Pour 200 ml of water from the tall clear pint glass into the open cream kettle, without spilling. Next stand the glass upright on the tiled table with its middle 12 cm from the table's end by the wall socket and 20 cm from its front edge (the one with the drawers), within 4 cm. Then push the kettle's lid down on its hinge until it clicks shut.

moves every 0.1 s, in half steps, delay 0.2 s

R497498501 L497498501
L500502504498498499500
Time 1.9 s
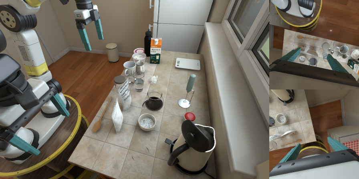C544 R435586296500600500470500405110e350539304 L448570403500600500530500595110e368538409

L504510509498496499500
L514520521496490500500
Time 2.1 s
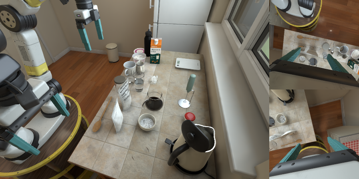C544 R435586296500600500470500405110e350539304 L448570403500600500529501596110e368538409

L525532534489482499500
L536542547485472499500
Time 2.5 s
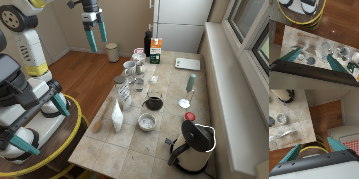C544 R435586296500600500470500405110e350539304 L454577410501600492516508598110e371539409

L540546551474452502500
L535540544473452504500
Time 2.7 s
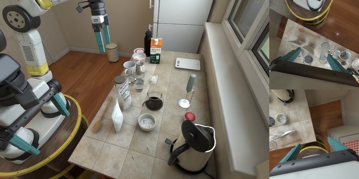C544 R436586296500600500470500405110e350539304 L459583416503599483498517599110e374539410

L532538538472454505500
L528538536473454508500
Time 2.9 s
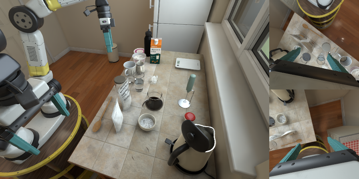C544 R436586296500600500470500405110e350539304 L464588421505596474480527594110e379540411

L528542536474454511500
L527548538472456514500
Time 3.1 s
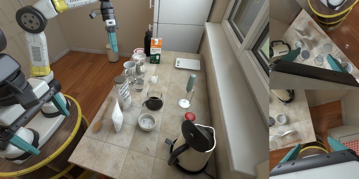C544 R435586296500600500470500405110e350539304 L467592425507593465463535586110e384542412

L529556539469456515500
L532564542470458518500
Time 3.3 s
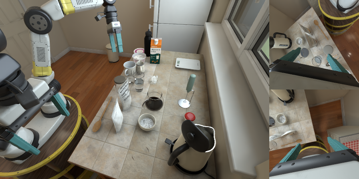C544 R435586296500600500470500405110e350539304 L471598430509589456446542574110e389544415

R496500498 L532570545472460519500
L533576548471462520500
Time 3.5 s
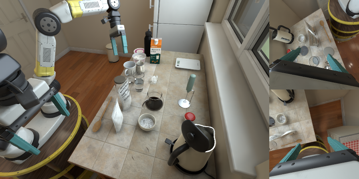C544 R435586296500600500470500405110e350539304 L475605434511584447432545558110e396548418

L533580548471464520500
L533582548472466521500
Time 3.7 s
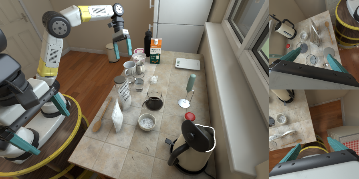C544 R435586296500600500470500405110e350539304 L479614440513579440421545542110e404554423

L532580545474470522500
L533582543473472524500
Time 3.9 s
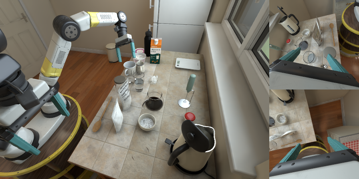C544 R436586296500600500470500405110e350539304 L483623445514573433413541526110e412561429

L532584542471472525500
L529582539470472527500
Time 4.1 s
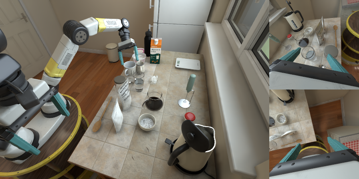C544 R436586296500600500470500405110e350539304 L487632450515567427407535513110e419570435

L528578533470472529500e528600570
L522564523470474529500e508588568
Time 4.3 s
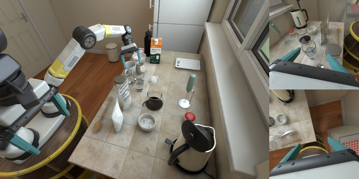C544 R436586296500600500470500405110e350539304 L491642455516560421403525499110e424582443

L513544514473478524500e501568553
L507526504481484519500e499544531
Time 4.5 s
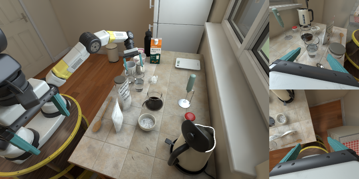C544 R436586296500600500470500405110e350539304 L493650458518552417402512487110e425592451

L502512496489492512500e497524519
L499504497494496506500
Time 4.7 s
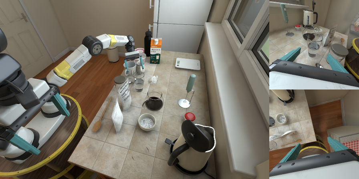C544 R435586296500600500470500405110e350539304 L494653459519548414402505481110e425595453

hold
hold
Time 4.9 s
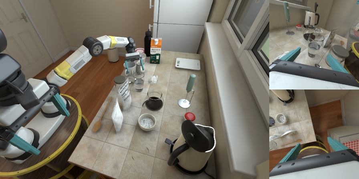C544 R435586296500600500470500405110e350539304 L495654459519545413402500479110e424598456

hold
hold
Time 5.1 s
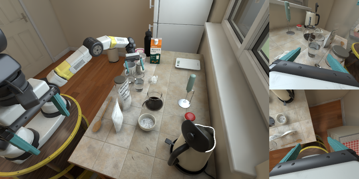C544 R436586296500600500470500405110e350539304 L495654459519545413402500478110e424598456

hold
L496496495
L494494494
L495496497
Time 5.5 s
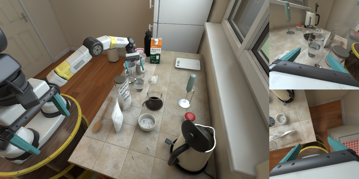C544 R436586296500600500470500405110e350539304 L495654458519545413402500478110e424598455

hold
hold
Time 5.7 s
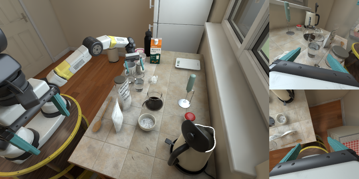C544 R435586296500600500470500405110e350539304 L494654458519545413402500478110e424597455

L499500493
L500504484
L503512470
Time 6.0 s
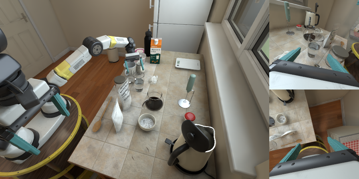C544 R436586296500600500470500405110e350539304 L494654458519545413402500478110e424597455

L508520456
L512528440
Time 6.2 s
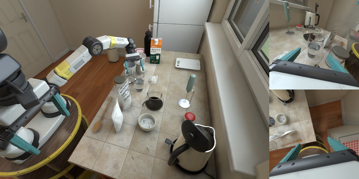C544 R436586296500600500470500405110e350539304 L495654457519545413402500478110e425596455

L512532431
L512532431
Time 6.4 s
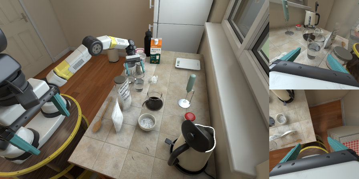C544 R435586296500600500470500405110e350539304 L496658451519545413402500478110e426593451

L511530438
L509524450
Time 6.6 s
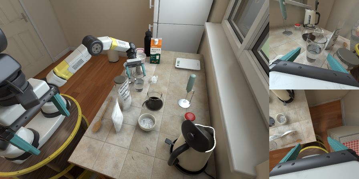C544 R436586296500600500470500405110e350539304 L498661443519545413402500478110e427591447

L506516460
L502510471
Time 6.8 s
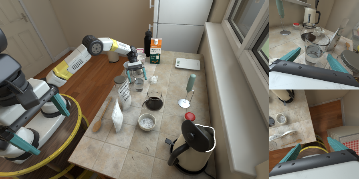C544 R436586296500600500470500405110e350539304 L499665436519545413402500478110e429591445

L501506482
L500502491
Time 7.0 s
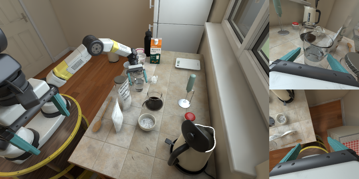C544 R436586296500600500470500405110e350539304 L500667433519545413402500478110e429590444

hold
hold
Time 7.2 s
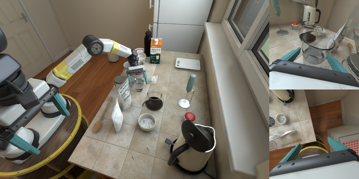C544 R435586296500600500470500405110e350539304 L500668431519545413402500478110e429590443

L496498500500500500460
L496498500500500500460
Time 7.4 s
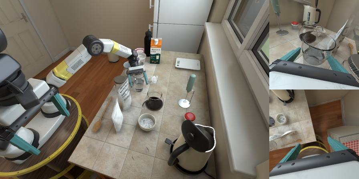C544 R435586296500600500470500405110e350539304 L501668431519545413402500478110e430590443

L497498501500500500460
hold
L496498498500500500460
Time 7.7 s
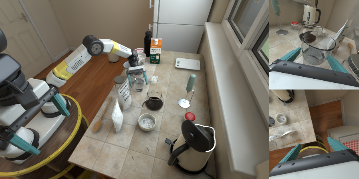C544 R435586296500600500470500405110e350539304 L500668431519545413402500479110e429590443

L496496498501500498470
hold
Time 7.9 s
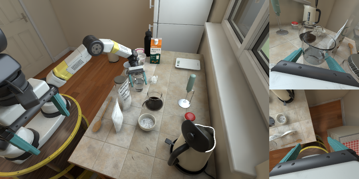C544 R436586296500600500470500405110e350539304 L501668431519545413402500478079e429590443

L496498498500500500500
hold
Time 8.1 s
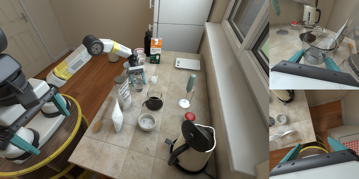C544 R436586296500600500470500405110e350539304 L500668431519545413402500478079e429590443

hold
L499488497
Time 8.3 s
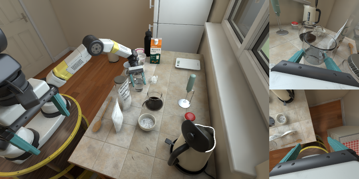C544 R436586296500600500470500405110e350539304 L500668431519545413402500478079e429590443

L499476497
L504452493
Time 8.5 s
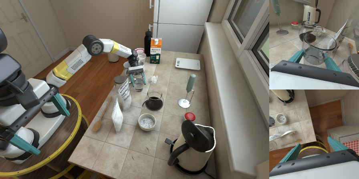C544 R436586296500600500470500405110e350539304 L500668431519545413402500478079e429590443

L508434489
L518416480500498500500
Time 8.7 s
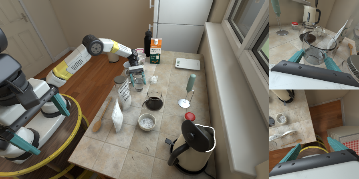C544 R436586296500600500470500405110e350539304 L501665431519545413402500478079e428588442

L528408470500496500500
L539410462499492497500
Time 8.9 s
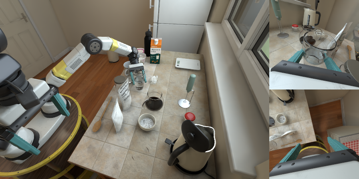C544 R435586296500600500470500405110e350539304 L502659430519545413402500478079e428586441

L546416457499486497500
L553422449500482500500
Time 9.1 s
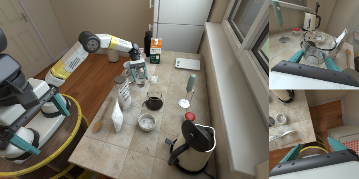C544 R435586296500600500470500405110e350539304 L506647426521546414403500476079e426579437

L557428442500480500500
L558436438498478499500
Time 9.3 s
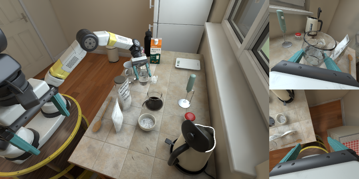C544 R436586296500600500470500405110e350539304 L512639421526545415404500470079e424575433

L559442437498476499500
L561450433500474500500
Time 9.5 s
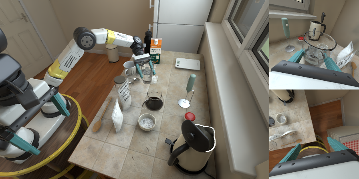C544 R436586296500600500470500405110e350539304 L517633416531546417406500465079e424573431

L565456431501474498500
L564462428504472493500e497476444
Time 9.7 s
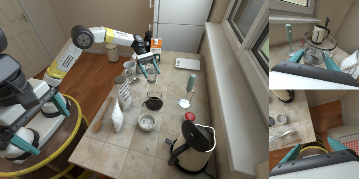C544 R436586296500600500470500405110e350539304 L526626407540545420411500455079e422567424

L565468426508472489500e493474442
L564474423512472486500
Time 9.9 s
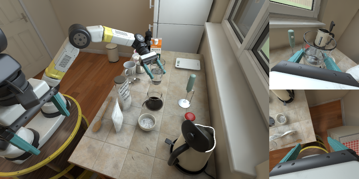C544 R436586296500600500470500405110e350539304 L534622399548545425416501446079e421564418

L564480423513472484500
L563486422516472484500
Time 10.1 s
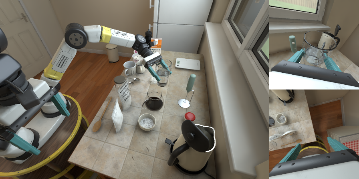C544 R436586296500600500470500405110e350539304 L541619391558545433422507437079e420562412

L560490423516472484500
L556494421518474484500
